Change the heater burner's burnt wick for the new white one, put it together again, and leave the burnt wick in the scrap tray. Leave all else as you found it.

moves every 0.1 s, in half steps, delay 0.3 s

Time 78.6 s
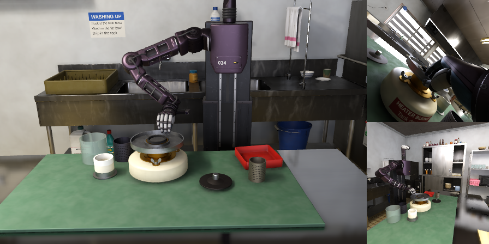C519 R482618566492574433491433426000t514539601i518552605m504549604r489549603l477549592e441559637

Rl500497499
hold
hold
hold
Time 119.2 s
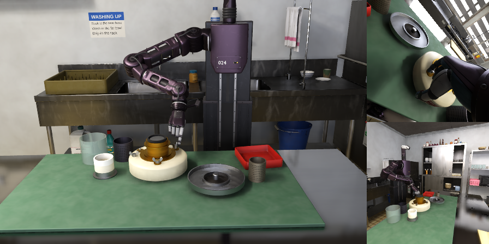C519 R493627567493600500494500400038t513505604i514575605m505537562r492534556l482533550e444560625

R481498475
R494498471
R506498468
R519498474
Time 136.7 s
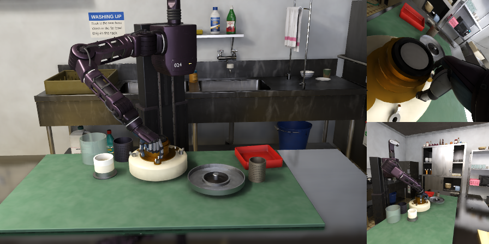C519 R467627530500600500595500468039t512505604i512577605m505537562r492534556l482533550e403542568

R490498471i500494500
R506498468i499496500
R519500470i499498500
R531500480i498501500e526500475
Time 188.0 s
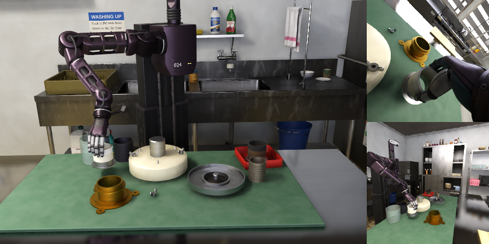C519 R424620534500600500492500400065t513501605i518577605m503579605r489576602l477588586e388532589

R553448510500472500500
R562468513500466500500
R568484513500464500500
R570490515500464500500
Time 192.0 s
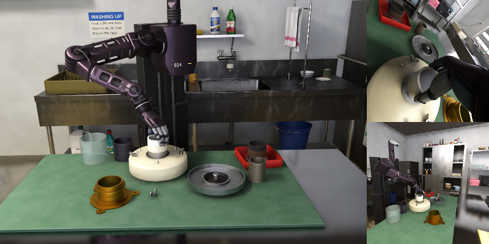C519 R473618544500600500577500436069t513498604i518579605m503580605r489577602l477588585e397545575

Rl500499501
Rl500495504
hold
hold
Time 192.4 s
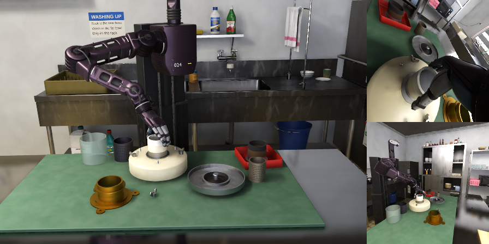C519 R473618544500600500577500436081t513486602i518592603m503593604r489594601l476597579e397545575

hold
R500478498
R497458493r500500499l499503498
R483450473500504500500
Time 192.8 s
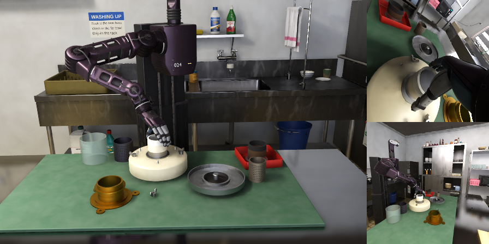C519 R473618544500600500577500436081t513485601i518593602m503594603r489594600l477591584e397545575

R468454453500508500500
R456478433500512500500l500500499
R448502420500514500500l500499500
R445516415500514500500l500499501
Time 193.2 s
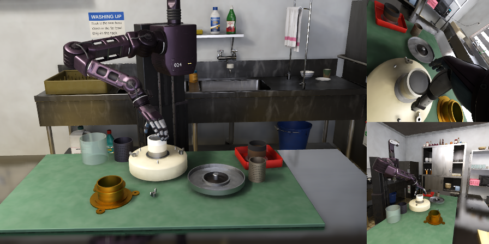C519 R471610541500600500575500434081t513485601i518593602m503594603r489594600l476593582e396541576

R445520417498514500500
R448520419498516500500
R445520417498516500500
R445520417500514500500
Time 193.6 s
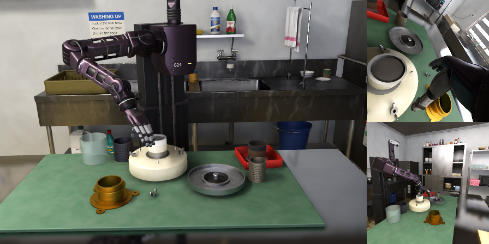C519 R460611524500600501569500427081t513485601i518593602m503594603r489594599l476593582e395539577

R445520417498514502500
R445520417498514502500e527526472
R451522424498514500500
R465526444498510500500
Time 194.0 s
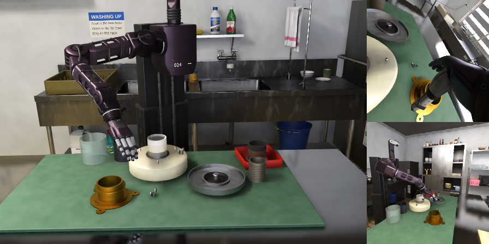C519 R448615507501600501561500421081t513485601i518593602m503594603r489594599l476592583e397543574

R480532471
R492522491498502502500
hold
hold
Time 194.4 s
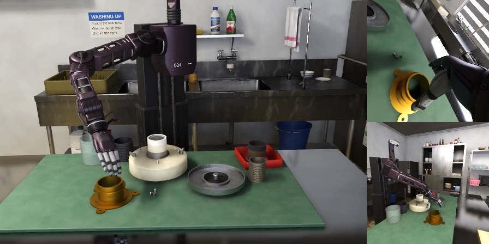C519 R439620493501600500554500416081t513485601i518593602m503594603r489594599l476592583e403549569

hold
hold
R502520502
R502540502t500503502i500496502m500496502r500497502l500496502
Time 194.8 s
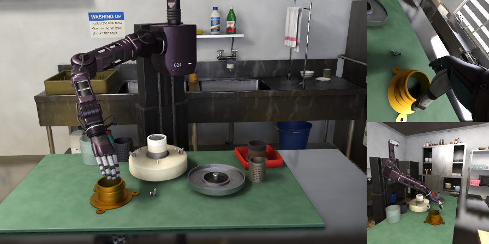C519 R438622492500600500554500416081t513485601i518593602m503594603r489594599l476592583e405551568

R502548502t500505501m500498500r500496502
R502544502t500516504i500490503m500495501
R502528502t500502501i500499501m500499501l501498501
Rl501499501
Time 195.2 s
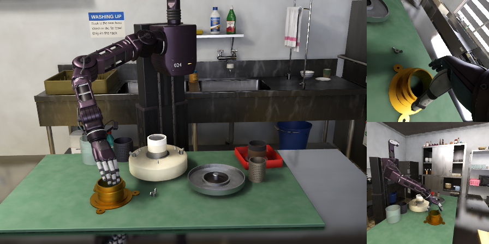C519 R438628492500600500554500416081t513486602i518592603m503592604r489593600l476590584e406553567

R503498504500500500500t500494498i500503499
R503498504t500502500i500498501m500495500r500493501
Rt500503501i500497501m500494500l500499501
Rt500502501r500494501
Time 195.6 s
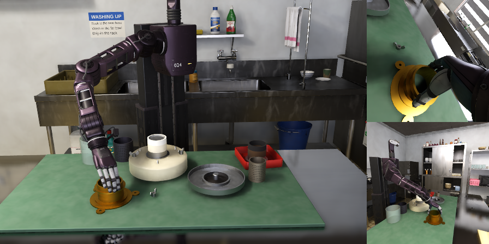C519 R438633492500600500554500416081t513490604i518589604m503591605r489590601l477587586e408557567

Ri500496501m500501501r500495500
Rt500497499i500494500m500501500r500495500l500498501
Ri500495500r500499500l500497502
Rt500516503i499493502m500494500r500498500l500495502
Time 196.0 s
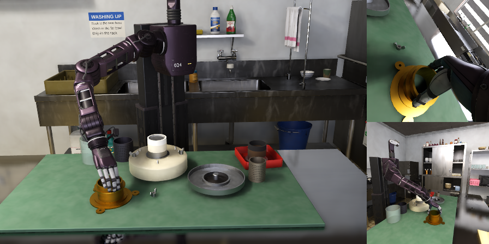C519 R438633492500600500554500416081t513491604i518587605m503588605r489584602l477587586e408557567

Rt501537503i499487503m500489501r500496500
Rt501548500i499476502m500486501r501494500
Ri499474501m500486500r501493501
Rt501545498i499471499m501482499r501492501l499500500
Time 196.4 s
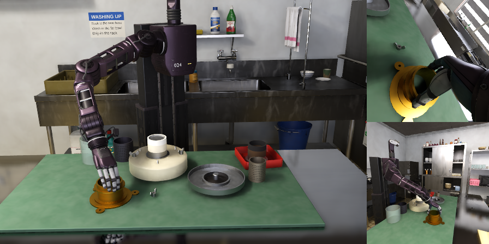C519 R438633492500600500554500416081t513492604i518583606m503587605r489581602l477582589e408557567

Ri499472499
Ri499473499
Ri499474500m501483500
R502488502
R502466502
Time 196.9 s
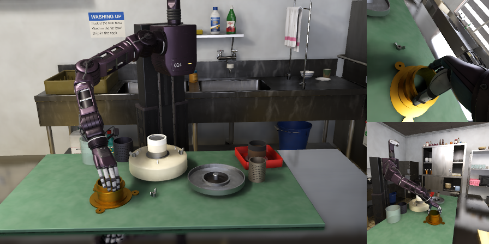C519 R438633492500600500554500416078t513493604i518581606m503587605r489581602l477577591e408557567

R502440500
R500418502
R503410504
R503408506t499545498
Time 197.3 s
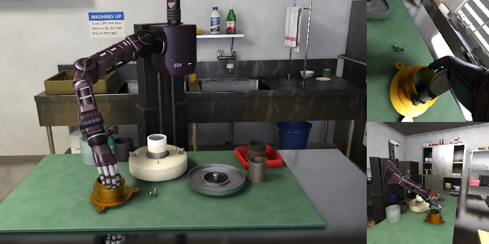C519 R438629492500600500554500416078t514494604i518582606m503587605r489581602l477577591e407555567

R509410515500498500500
R520418529500496500500
R534434548500492500500
R548454570500490500500
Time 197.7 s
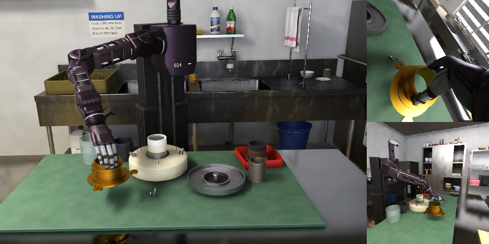C519 R438611492500600500554500416078t513494604i518582606m503587605r489581602l477577591e402547570

R557472585502488500500
R560484590502486500500
R560488590502486498500
R560490590500486498500
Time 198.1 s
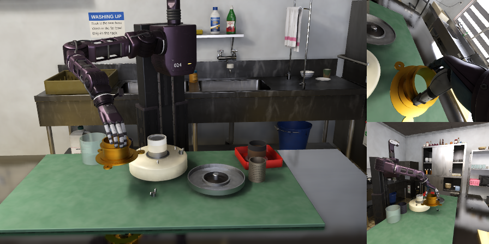C519 R446599503499600499558500419078t512494604i518582606m503587605r489581602l477577591e397540575

R563490592502486500500
R562488590502486500500
R562488590502486500500
R560490590500486500500
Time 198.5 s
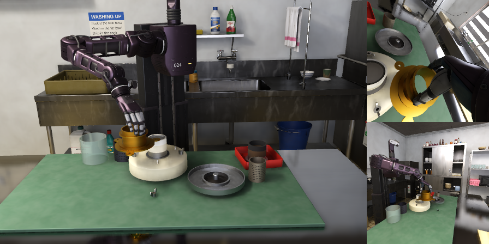C519 R458597522500600499566499425078t512494604i518581606m503587605r489581602l477578591e393535580

R551498576500488500500t501544499m501482500
R537510552502490500500
R520516529
R509510513
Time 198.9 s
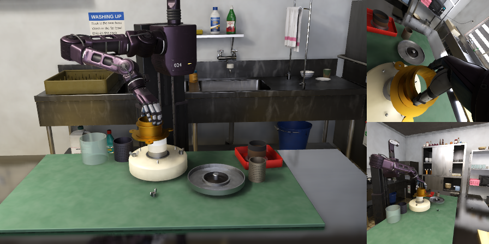C519 R470595540500600499573500431078t512494604i518582606m503587605r489581602l477578591e393534581

hold
hold
R504506501498500500500
R504514499496502503500
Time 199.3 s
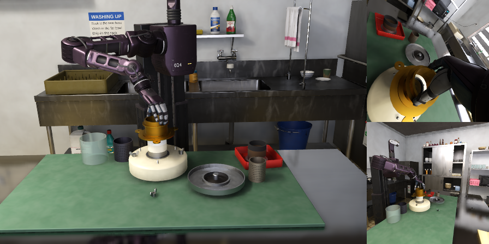C519 R473597545500600500575500434078t512493604i518581606m503587605r489581602l477578591e394536579

R504518499
R502520502498502502500
R502520502
R502516502
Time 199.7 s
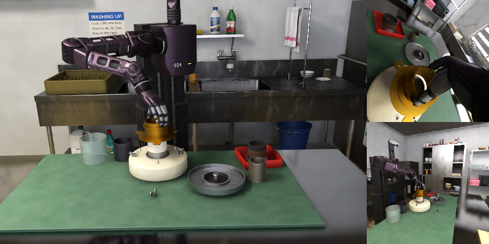C519 R474599545499600499574500433078t512493604i518581606m503587605r489581602l477578591e394537578

R502508502t502544499
hold
hold
R502510502
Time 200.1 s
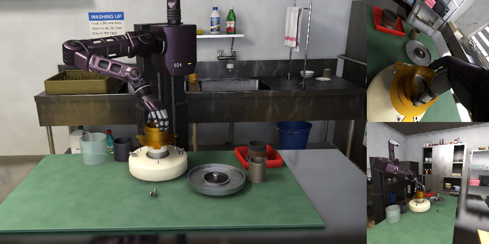C519 R474603545498600498574500433078t512493604i518581606m503587605r489581602l477578591e395539577

R502524500
R502538500
R500542500
R500540502
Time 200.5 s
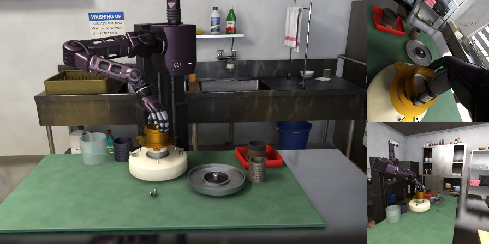C519 R474605545498600498574500433078t513493604i518581606m503587605r489581602l477578591e395539577

R502532502
R503528504
R503522504
R500512502
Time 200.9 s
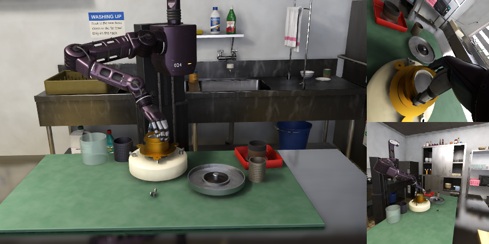C519 R474613544498600498574500433078t513493604i518581606m503587605r489581602l477578591e397543575

hold
hold
R502500502t501533502i499480501m500487501r501495500
Rt500511502i499493501m500495500r500498500l500501500
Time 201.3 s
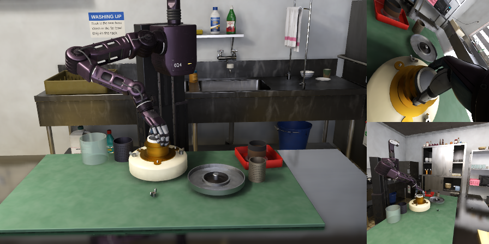C519 R474618544498600498574500433078t513493604i518581606m503587605r489581602l477578591e398545575

Rt500499500i500501500m500501500r500501500
Rt500497499i500503500m500504499r500503500l500503499
Rt500496499i500503500m500506498r500504500l500504498
Rt499488494i500515494m500511495r501515496l500516490
Rt500490494i500516492m500508496r501515495
Rt500494496i500511494
Ri500502498r500504498
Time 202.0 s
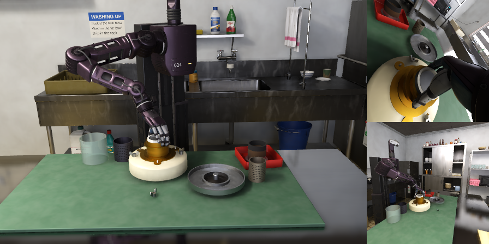C519 R474618544498600498574500433081t513489603i518586605m503591604r489585602l477580590e398546575

Rt500501501l499504497
Rl499502498
Rl499503498
hold
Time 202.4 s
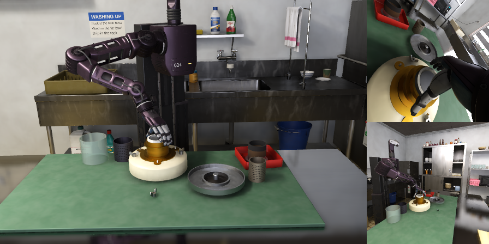C519 R474618544498600498574500433081t513481599i518598599m503598601r490598598l477592583e398546575

hold
R502480500t500501500
R502462502
R500454502
R500460502
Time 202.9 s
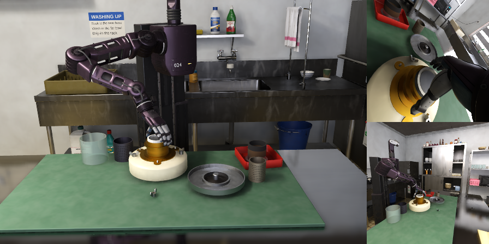C519 R474618544498600498574500433081t512481599i518597599m503598601r489598598l476595581e398546575

R502474500
hold
hold
hold
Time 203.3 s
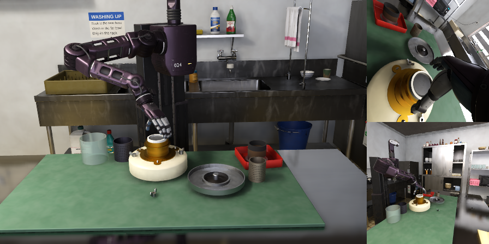C519 R474610544498600498574500433081t512482599i518597599m503598601r489598598l476595580e396542576

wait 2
Ri499499501m500494501r500499500
Rt500502502i497496503m500472500r500481503l501494504
Rt500505504i496494504m501450485r501449492l503466509
Rt500507504i496493504m502448467r502441471l505442493
Rm502467464r502457457l505446469
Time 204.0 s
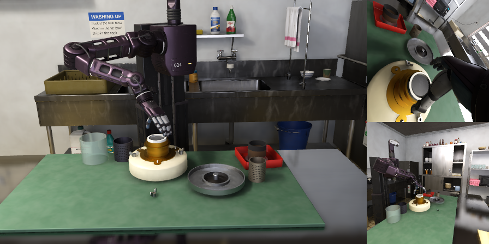C519 R474609544498600498574500433081t512482599i518597599m503597601r489598598l476595580e396541576

Rm501487476r502483467l505470463
Rr501497485l501494475
Rm500499496l500500491
R502496502t500505502i499491502r500500497l500501496
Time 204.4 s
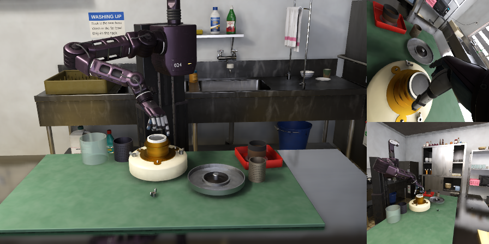C519 R474609544498600498574500433064t512488603i514590603m505540573r491537573l481539576e396541576

R502476498t500512502i499483502
R502458487500498500500t500511501i499484501l500500499
R500470457500494500500t500512500i500489500
R498498429502490500500t500509500i500490500
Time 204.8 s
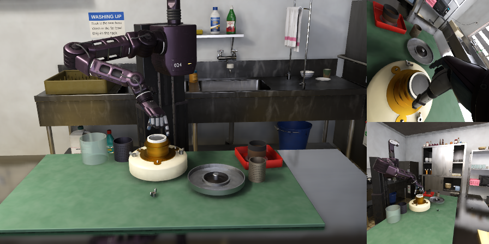C519 R474608544498600498574500433060t512490603i513588604m505537563r492534558l482533551e396541576

R499530411502490500500t500511500i500488500
R498552407500490500500t500512500i500490500e532532465
R499562411500488500500
R499562411500488498500t500508500
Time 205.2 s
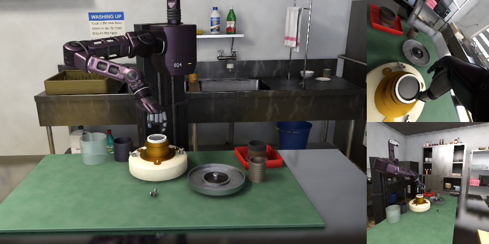C519 R473603536498600499577501436037t513504605i512570605m505537562r492534556l482533550e396541575

R499566411500490498500t501507499i502489498m500500499r500500499l500500499
R497566409498490500500t500503500i500499500m500500501l501500500
R497566409498488500500t500510498i501490498m500500499l500500499
R498564415498490500500t499500500i499505501m500500501l500500501
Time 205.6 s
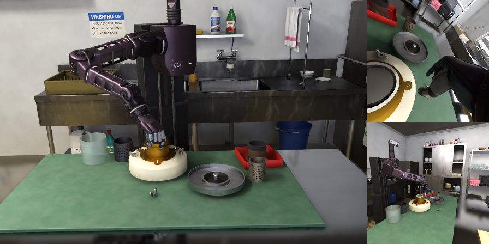C519 R473615517499600500582501442020t513516605i512561605m505536562r492534556l482533550e404548568

R499558441498492500500
R499548465
R500528488
R500510498
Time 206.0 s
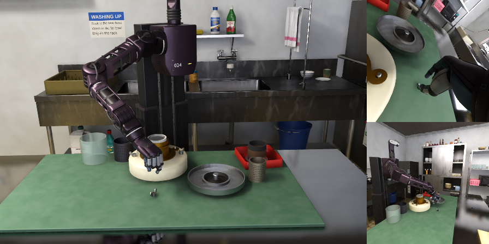C519 R472629498500600500586500449009t513523604i513553604m505536562r492534555l482533550e418560560

Rl500500499
hold
hold
R501516504
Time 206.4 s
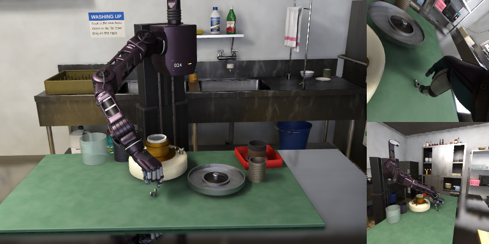C519 R472635493500600500587500450016t512520604i513559606m505536563r492534555l482533551e426565558

R499534506t501503500i500496500
R499542506t501504500i501494499m500500499
R501538504i500497499m500500499
R503524504t500503500i500495499
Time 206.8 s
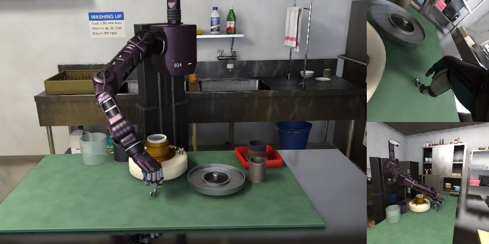C519 R472638493500600500587500450016t512520604i513560606m505536563r492534555l482533550e426566558

R500508502t500499500i499501500m500500501
Rt500503499i500497499m500501500
Rt500503500i500498500m500500501
Ri500497501
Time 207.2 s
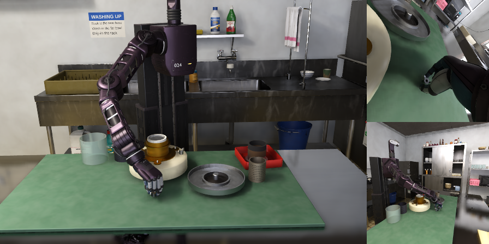C519 R472644494500600500587500450009t513524604i513554605m505536562r492534555l482533550e430571559

Rt500503501
Rt500503500i500497500
Rt500504500i501494500
Rt500503499i501495499m500500499
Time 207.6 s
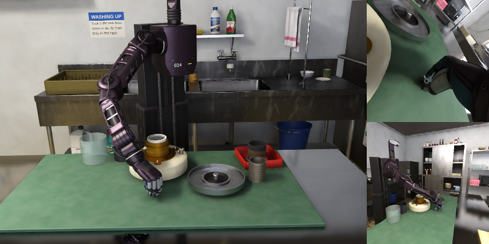C519 R472644494500600500587500450006t513526604i513553605m505536563r492534555l482533550e430571559

Rt500506498i501492498m500500498r500500498l501500498
Rt500505498i501495498m500500497
Rt501508498i501493498r500500497
Rm500500497l500500498
Rt501508498r500500498
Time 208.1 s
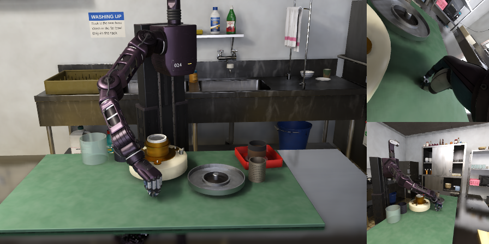C519 R472644494500600500587500450004t513527605i513550606m505536562r492534555l482533549e430571559

Ri501493498m500500497r500501498l500500498
Rt501508498l500501498
Ri501492498m500500498r500501498
R502492502t501509498m500500498
R502480502i501492497l500501499
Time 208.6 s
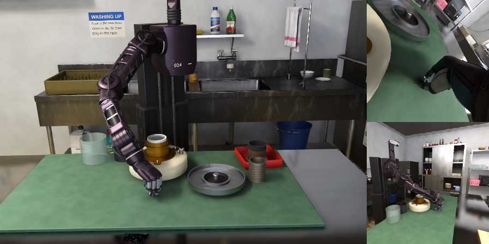C519 R472644494500600500587500450003t513528604i514550606m505537558r492534551l482533546e430571559

R501460506i501491497m500501498r499501499
R502442512
R502430520500498500500t501510497i501491497r500501499l500500499
R503424528t502511496i502489496m500500499r500501499e452448505
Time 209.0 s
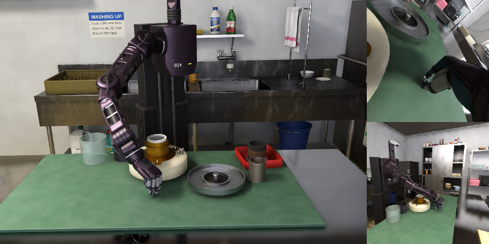C519 R472642494500600500587500450003t513528605i513550606m505537555r492535549l482534545e429570559

R504434542502494500500t501512496i502488496r500501498e451452511
R505454558502488500500t501513496i502487496m500500499l500501499e452460517
R507476570502484500500m500500499
R507492576500482500500i502487495
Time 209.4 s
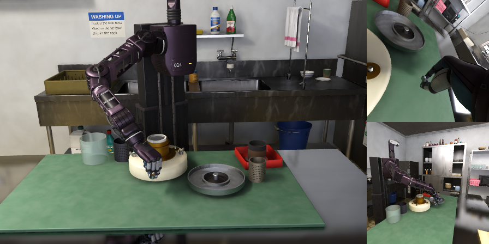C519 R472628498500600499587500451003t513528604i513549606m505538554r492536548l482534544e420561560

R507498578500482500500
R507500578502482500500
R509502568502484500500
R507508548502488500500
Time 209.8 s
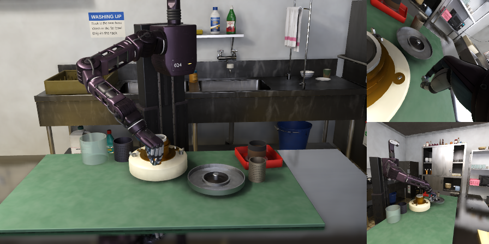C519 R473623512499600499592500461002t513528605i513549606m505538553r491536547l481535543e411554564

R503510526
hold
R501500504500498500500
R502498502
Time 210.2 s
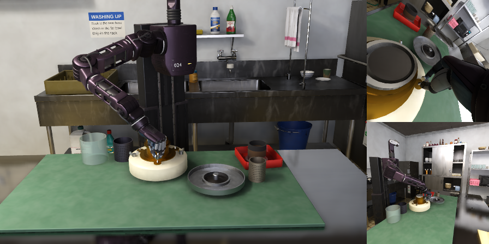C519 R474624524500600500596500470002t513528605i513549606m505538553r491536547l481535543e406552567

hold
hold
R502502500
R502504500
R502504500
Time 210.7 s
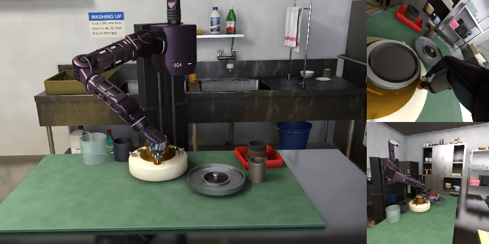C519 R474625524500600500596500471002t513528605i513549606m505538553r491536547l481535543e406552567

R502504502
R502506502
R502506502
R500508502
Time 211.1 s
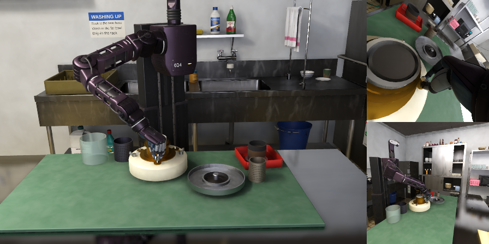C519 R474626524500600500596500471002t513528605i513549606m505538553r491536547l481535543e406553567

R500508502
hold
hold
Rt501510497i501491497
